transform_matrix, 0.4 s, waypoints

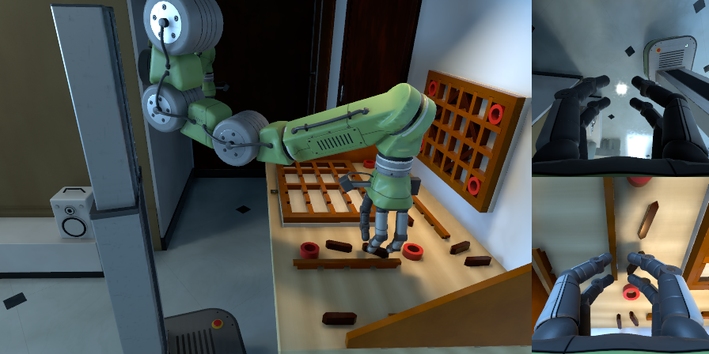R 393 -470 54, 0 1 -100, 26 96 1, 20, tips 19 -18 147, 18 18 146, -18 19 147, -18 -18 147. L 205 480 57, 1 0 -100, -18 -98 0, 30, tips 18 23 147, 18 -23 147, -18 -23 147, -18 23 147. Base. Camera 20 -927 445, 27 86 -43, 96 -29 1
right matrix: -0.964 0.264 -0.003 0.393 0.264 0.964 0.010 -0.470 0.005 0.009 -1.000 0.054; gripper: 0.020; thumb: 0.019 -0.018 0.147; index: 0.018 0.018 0.146; middle: -0.018 0.019 0.147; ring: -0.018 -0.018 0.147
left matrix: 0.983 -0.184 0.006 0.205 -0.184 -0.983 0.001 0.480 0.006 -0.002 -1.000 0.057; gripper: 0.030; thumb: 0.018 0.023 0.147; index: 0.018 -0.023 0.147; middle: -0.018 -0.023 0.147; ring: -0.018 0.023 0.147
base: 0.000 0.000 0.000

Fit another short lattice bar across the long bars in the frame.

right matrix: -0.964 0.267 -0.007 0.383 0.267 0.964 0.003 -0.484 0.008 0.001 -1.000 0.049; index: 0.018 0.018 0.147; middle: -0.018 0.018 0.147
left matrix: 0.983 -0.184 0.007 0.205 -0.184 -0.983 0.001 0.480 0.006 -0.002 -1.000 0.057
